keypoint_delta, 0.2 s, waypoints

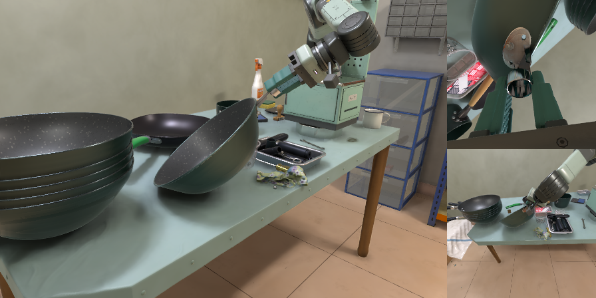R 128 131 835, -77 59 26, -61 -54 -57, 26. Camera 1110, 1 33 94, 100 -2 0

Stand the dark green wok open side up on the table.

R506506501483484486515512515
